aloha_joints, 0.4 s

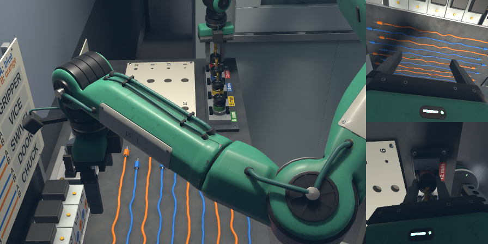R joints 8 76 -48 104 62 -57 111, 379 -502 936, 1 -1 -100, -99 -15 0, 37. L joints 49 41 -49 92 61 -101 37, 619 295 1117, 0 0 -100, 0 -100 0, 110. Torso joints 901. Base. Camera 456 890 1676, 2 -81 -59, -100 -1 -2
[0.860, 0.723, -0.861, 1.610, 1.057, -1.756, 0.649, 1.00, 0.141, 1.328, -0.837, 1.823, 1.079, -0.999, 1.945, 0.34, 0.901, 0.000, 0.000, 0.000]

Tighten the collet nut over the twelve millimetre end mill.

[0.860, 0.723, -0.861, 1.609, 1.057, -1.756, 0.648, 1.00, 0.126, 1.324, -0.820, 1.825, 1.075, -1.002, 2.470, 0.22, 0.901, 0.000, 0.000, 0.000]
